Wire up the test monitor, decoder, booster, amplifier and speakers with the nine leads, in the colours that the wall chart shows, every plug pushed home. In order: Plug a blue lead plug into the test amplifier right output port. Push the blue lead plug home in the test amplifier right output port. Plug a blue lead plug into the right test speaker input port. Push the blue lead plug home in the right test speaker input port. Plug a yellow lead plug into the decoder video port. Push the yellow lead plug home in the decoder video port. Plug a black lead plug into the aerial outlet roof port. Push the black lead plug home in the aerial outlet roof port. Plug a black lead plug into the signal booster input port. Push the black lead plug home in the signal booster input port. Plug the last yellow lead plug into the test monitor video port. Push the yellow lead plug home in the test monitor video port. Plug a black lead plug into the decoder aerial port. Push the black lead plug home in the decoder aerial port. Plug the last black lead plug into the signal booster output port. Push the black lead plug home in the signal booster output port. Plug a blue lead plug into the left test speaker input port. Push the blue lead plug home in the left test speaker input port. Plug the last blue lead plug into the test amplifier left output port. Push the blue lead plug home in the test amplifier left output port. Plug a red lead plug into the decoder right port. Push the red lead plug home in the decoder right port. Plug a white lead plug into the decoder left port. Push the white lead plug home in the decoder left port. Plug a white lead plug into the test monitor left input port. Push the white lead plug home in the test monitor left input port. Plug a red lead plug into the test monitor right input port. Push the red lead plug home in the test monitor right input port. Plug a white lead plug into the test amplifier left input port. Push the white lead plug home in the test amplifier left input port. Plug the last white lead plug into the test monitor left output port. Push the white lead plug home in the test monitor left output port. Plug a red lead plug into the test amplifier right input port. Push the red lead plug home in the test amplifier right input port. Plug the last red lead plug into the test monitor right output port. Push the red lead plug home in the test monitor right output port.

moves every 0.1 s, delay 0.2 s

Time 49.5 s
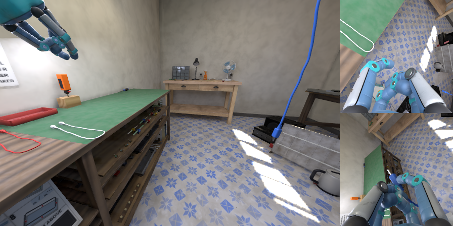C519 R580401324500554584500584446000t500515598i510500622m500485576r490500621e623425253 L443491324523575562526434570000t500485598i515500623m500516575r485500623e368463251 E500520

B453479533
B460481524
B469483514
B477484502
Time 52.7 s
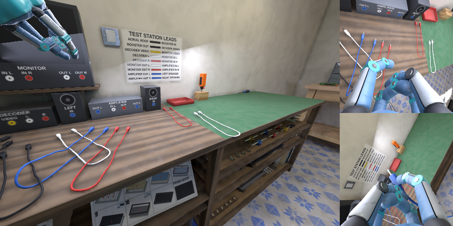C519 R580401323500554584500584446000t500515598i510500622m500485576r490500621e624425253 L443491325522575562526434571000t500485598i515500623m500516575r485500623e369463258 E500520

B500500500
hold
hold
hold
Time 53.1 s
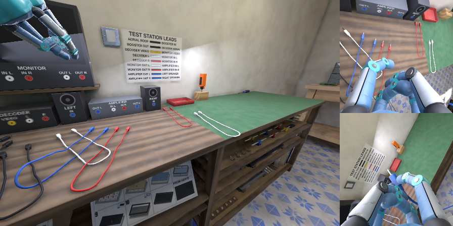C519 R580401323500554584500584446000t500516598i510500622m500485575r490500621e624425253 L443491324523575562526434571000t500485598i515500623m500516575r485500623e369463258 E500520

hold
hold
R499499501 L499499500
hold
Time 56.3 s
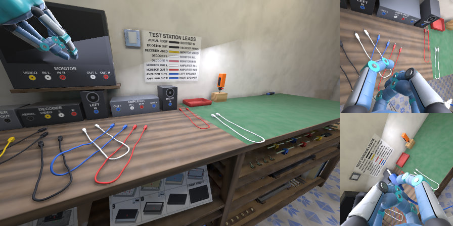C519 R580401324500554584500584446000t500516598i510500622m500485575r490500621e623425257 L443491324522575562526434571000t500485597i515500623m500516575r485500623e367462255 E500520

L500499499 B502510531
B500512513
R502498499 L502499500 B499513503
B500513502
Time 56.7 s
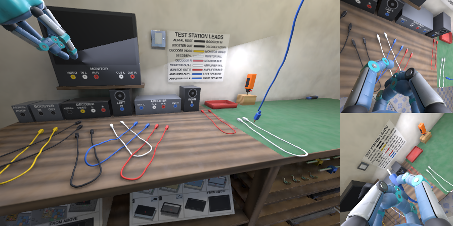C520 R580402324500554584500584446000t500515599i510500622m500484575r490500621e624424253 L443491324523575562526434571000t500485598i515500623m500516575r485500623e368462258 E500520

hold
B499513501
hold
B499513502
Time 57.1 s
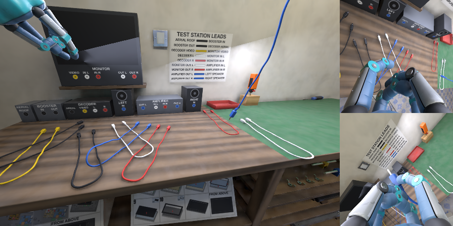C520 R580401324500554584500584446000t500515598i510500622m500485575r490500621e624424253 L444491324522575562526434571000t500485598i515500623m500516574r485500623e369462258 E500520

B500513502
B502513503
B503513503
B503514501
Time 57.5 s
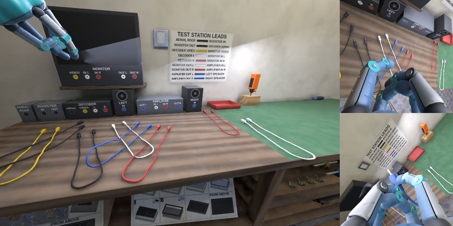C520 R580401324500554584500584446000t500516598i510500622m500485575r490500621e624425254 L444491324522575562526434571000t500485598i515500623m500516575r485500623e369463258 E500520

B504514501
B505514502
L499499500 B506514501
B506515501
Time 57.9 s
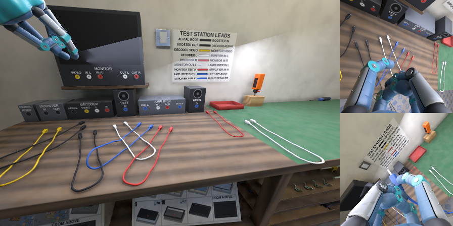C520 R580401323500554584500584446000t500515598i510500622m500485575r490500621e624425254 L444491324522575562526434571000t500485598i515500623m500516574r485500623e369463258 E500520

B507515499
B507515499
B508516497
B508516498
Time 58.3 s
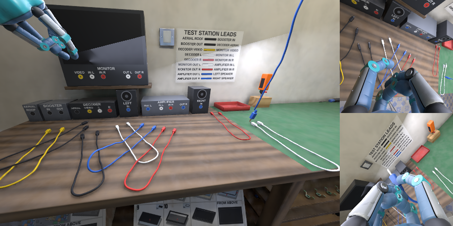C520 R580401323500554584500584446000t500516598i510500622m500485575r490500621e624425254 L443491324522575562526434571000t500485597i515500623m500516575r485500623e369462258 E500520

R500499499 B508516495
B509517495
B509517496
B509517492
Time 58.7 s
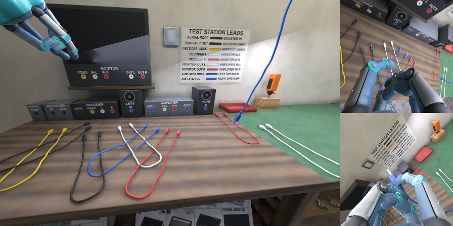C520 R580401324500554584500584446000t500516598i510500622m500485575r490500621e624425254 L443491324523575562526434571000t500484598i515500623m500516574r485500623e368463258 E500520

B509517493
B509518493
B509518493
R499498498 B509518493
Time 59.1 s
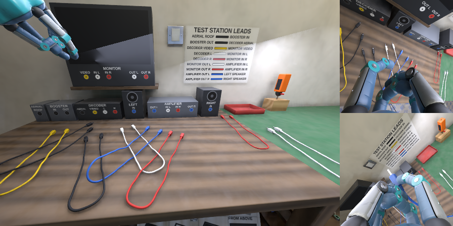C520 R580402324500554584500584446000t500515598i510500622m500485575r490500621e624425254 L443491324522575562526434571000t500485598i515500623m500516574r485500623e368462258 E500520

B509518492
B508519492
B507519492
B507519494
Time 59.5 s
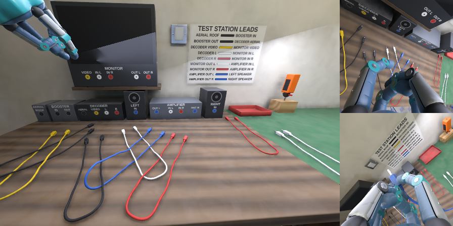C520 R580401323500554584500584446000t500516598i510500622m500485575r490500621e624424253 L443491324522575562526434571000t500485598i515500623m500516575r485500623e369462258 E500520

R500499499 B507519495
B506519494
B505519494
B504519495
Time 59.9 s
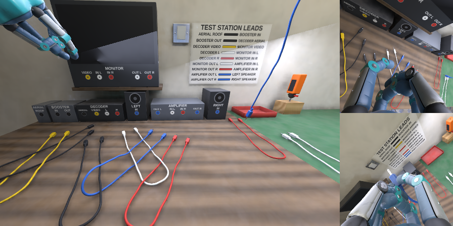C520 R580402324500554584500584446000t500516599i510500622m500484575r490500621e624424253 L443491324523575562526434571000t500485598i515500623m500516574r485500623e369462258 E500520

B503519496
B502519497
B502519498
hold
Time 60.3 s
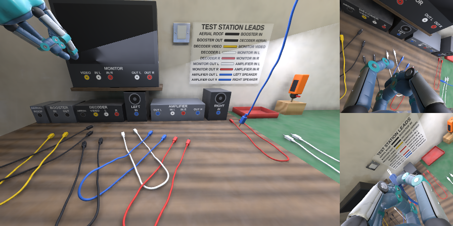C520 R580402324500554584500584446000t500515598i510500622m500485575r490500621e624425253 L443491325522575562526434571000t500485597i515500623m500516575r485500623e369463258 E500520

hold
hold
hold
hold
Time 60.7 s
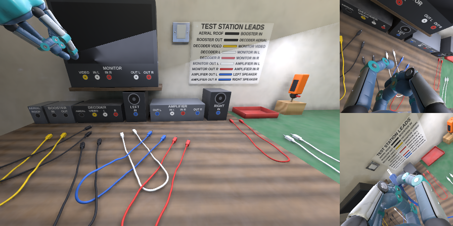C520 R580402324500554584500584446000t500516598i510500622m500485575r490500621e624425253 L443491325522575562526434571000t500484598i515500623m500516574r485500623e369462258 E500520

hold
B500500500
hold
hold
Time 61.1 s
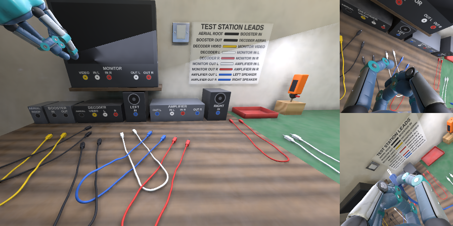C520 R580402324500554584500584446000t500516599i510500622m500484575r490500621e624425253 L443491325522575562526434571000t500485598i515500623m500516574r485500623e369463258 E500520

hold
hold
hold
hold
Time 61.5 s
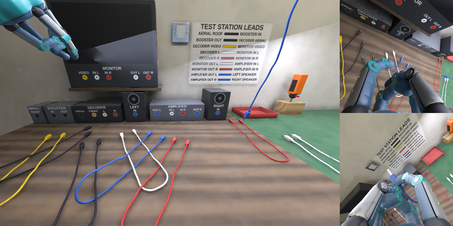C519 R580401323500554584500584446000t500516598i510500622m500485575r490500621e624425253 L443491325522575562526434571000t500485598i515500623m500516574r485500623e369463258 E500520

hold
hold
hold
B500500500
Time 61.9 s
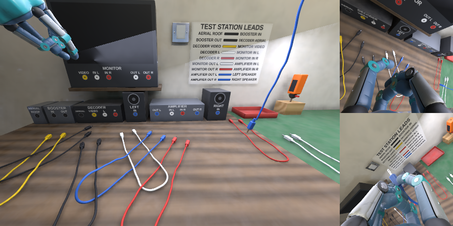C520 R580401324500554584500584446000t500516598i510500622m500485575r490500621e624425253 L443491325522575562526434571000t500485598i515500623m500516574r485500623e369463258 E500520

hold
hold
hold
hold
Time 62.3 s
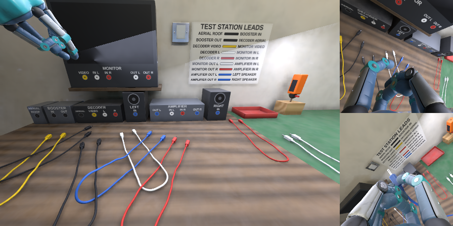C520 R580401324500554584500584446000t500516598i510500622m500485575r490500621e624425253 L443491325522575562526434571000t500485597i515500623m500516574r485500623e369463258 E500520

hold
hold
hold
hold
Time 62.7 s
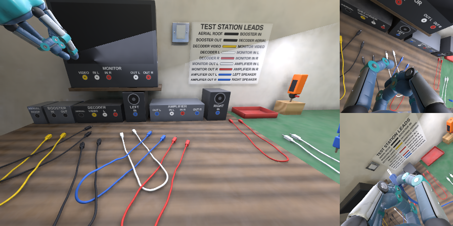C520 R580401324500554584500584446000t500516598i510500622m500485575r490500621e624425253 L443491325522575562526434571000t500484598i515500623m500516574r485500623e369463258 E500520

hold
hold
hold
hold
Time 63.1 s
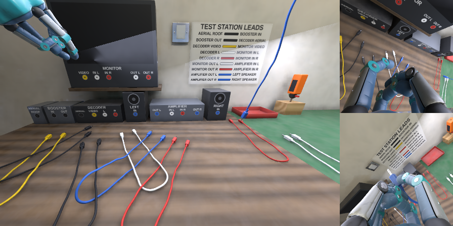C520 R580401324500554584500584446000t500516598i510500622m500484575r490500621e624425253 L443491325522575562526434571000t500485598i515500623m500516574r485500623e369463258 E500520

hold
hold
hold
hold
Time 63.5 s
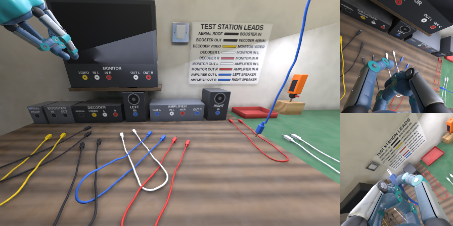C520 R580401324500554584500584446000t500516598i510500622m500485575r490500621e624425253 L443491325522575562526434571000t500484598i515500623m500516574r485500623e369463258 E500520

hold
hold
hold
hold
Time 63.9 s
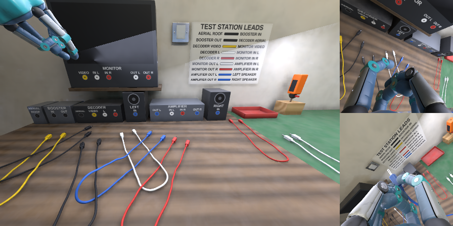C520 R580401324500554584500584446000t500516598i510500622m500485575r490500621e624425253 L443491325522575562526434571000t500484598i515500623m500516574r485500623e369463258 E500520

hold
hold
hold
hold
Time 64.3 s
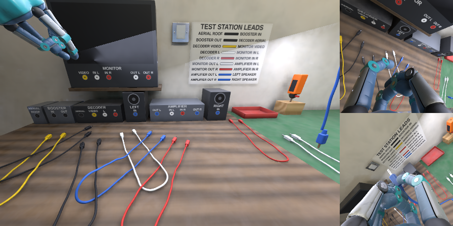C520 R580401324500554584500584446000t500516599i510500622m500484574r490500621e624425253 L443491325522575562526434571000t500485597i515500623m500516574r485500623e369463258 E500520

hold
hold
hold
hold
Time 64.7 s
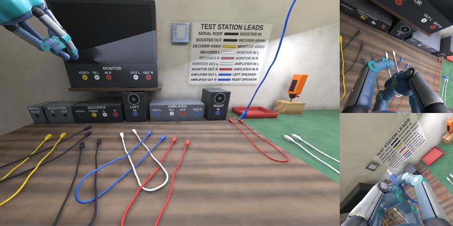C520 R580401324500554584500584446000t500516598i510500622m500485575r490500621e624425253 L443491325522575562526434571000t500484598i515500623m500516574r485500623e369463258 E500520

hold
hold
hold
hold
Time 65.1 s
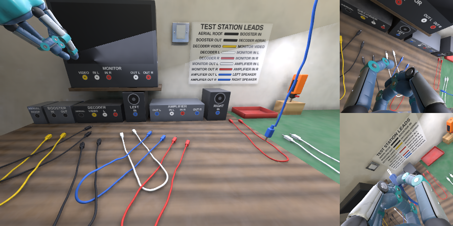C520 R580401324500554584500584446000t500516598i510500622m500485575r490500621e624425253 L443491325522575562526434571000t500485598i515500623m500516574r485500623e369463258 E500520

hold
hold
hold
hold
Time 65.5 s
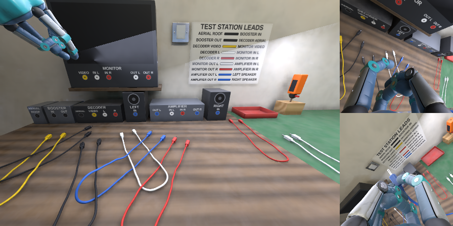C520 R580401324500554584500584446000t500516599i510500622m500484574r490500621e624425253 L443491325522575562526434571000t500484598i515500623m500516574r485500623e369463258 E500520

hold
hold
hold
hold
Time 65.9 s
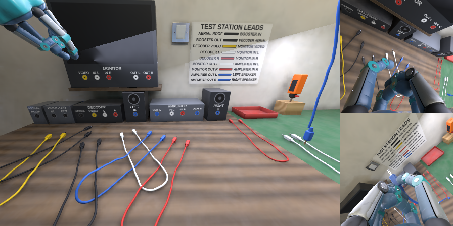C520 R580401324500554584500584446000t500516598i510500622m500485575r490500621e624425253 L443491325522575562526434571000t500484598i515500623m500516574r485500623e369463258 E500520

hold
hold
hold
hold
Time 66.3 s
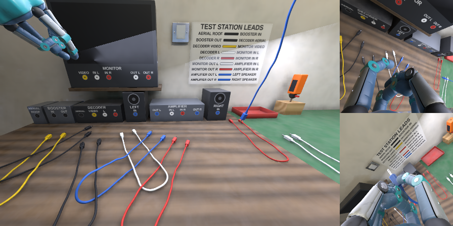C520 R580401324500554584500584446000t500516598i510500622m500485575r490500621e624425253 L443491325522575562526434571000t500485597i515500623m500516574r485500623e369463258 E500520

hold
hold
hold
hold
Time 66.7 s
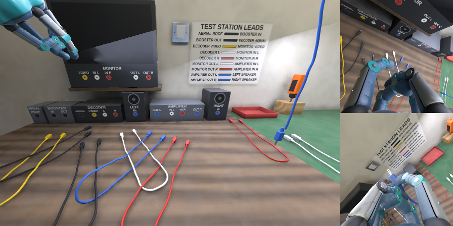C520 R580401324500554584500584446000t500516598i510500622m500485575r490500621e624425253 L443491325522575562526434571000t500484598i515500623m500516574r485500623e369463258 E500520

hold
hold
hold
hold
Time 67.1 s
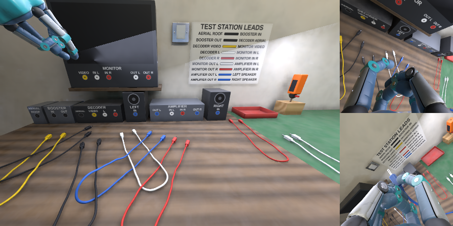C520 R580401324500554584500584446000t500516598i510500622m500485575r490500621e624425253 L443491325522575562526434571000t500485598i515500623m500516574r485500623e369463258 E500520

hold
hold
hold
hold
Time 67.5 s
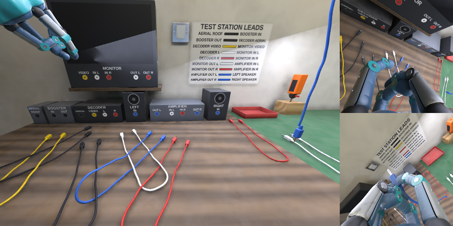C520 R580401324500554584500584446000t500516598i510500622m500484574r490500621e624425253 L443491325522575562526434571000t500484598i515500623m500516574r485500623e369463258 E500520

hold
hold
hold
hold
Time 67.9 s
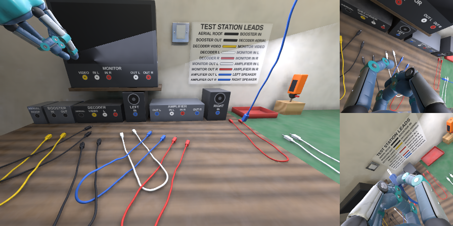C520 R580401324500554584500584446000t500516597i510500622m500485575r490500621e624425253 L443491325522575562526434571000t500484598i515500623m500516574r485500623e369463258 E500520

hold
hold
hold
hold
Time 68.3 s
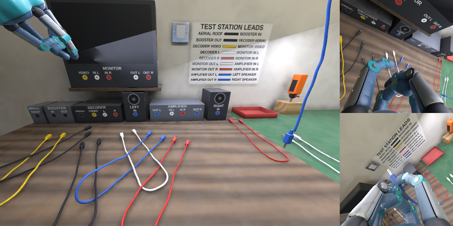C520 R580401324500554584500584446000t500516598i510500622m500485575r490500621e624425253 L443491325522575562526434571000t500485597i515500623m500516574r485500623e369463258 E500520

hold
hold
hold
hold
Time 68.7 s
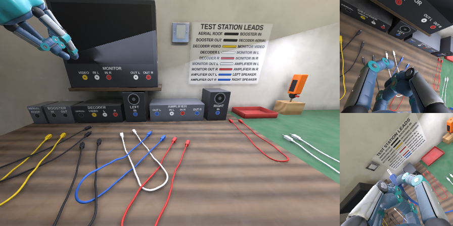C520 R580401324500554584500584446000t500516598i510500622m500484574r490500621e624425253 L443491325522575562526434571000t500484598i515500623m500516574r485500623e369463258 E500520

hold
hold
hold
hold
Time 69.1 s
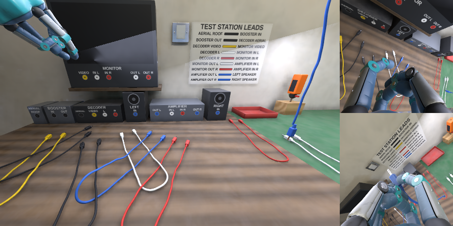C520 R580401324500554584500584446000t500516597i510500622m500485575r490500621e624425253 L443491325522575562526434571000t500485597i515500623m500516574r485500623e369463258 E500520

hold
hold
hold
hold
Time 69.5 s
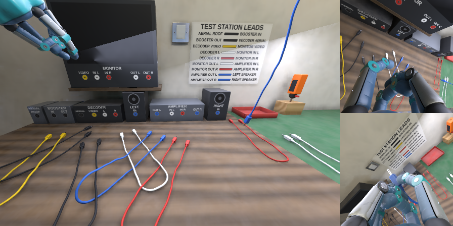C520 R580401324500554584500584446000t500516598i510500622m500485575r490500621e624425253 L443491325522575562526434571000t500484598i515500623m500516574r485500623e369463258 E500520

hold
hold
hold
hold
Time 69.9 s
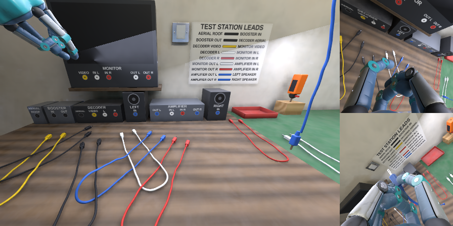C520 R580401324500554584500584446000t500516599i510500622m500484574r490500621e624425253 L443491325522575562526434571000t500484598i515500623m500516574r485500623e369463258 E500520

hold
hold
hold
hold
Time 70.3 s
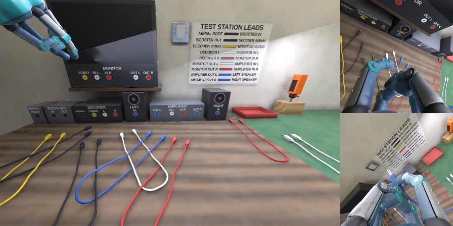C520 R580401324500554584500584446000t500516598i510500622m500485575r490500621e624425253 L443491325522575562526434571000t500484597i515500623m500516574r485500623e369463258 E500520

hold
hold
hold
hold
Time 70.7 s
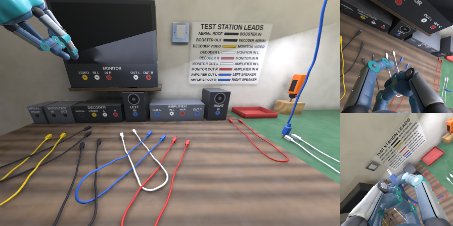C520 R580401324500554584500584446000t500516598i510500622m500485574r490500621e624425253 L443491325522575562526434571000t500484598i515500623m500516574r485500623e369463258 E500520

hold
hold
hold
hold
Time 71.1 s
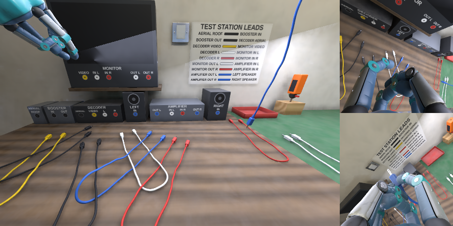C520 R580401324500554584500584446000t500516598i510500622m500484574r490500621e624425253 L443491325522575562526434571000t500484597i515500623m500516574r485500623e369463258 E500520

hold
hold
hold
hold
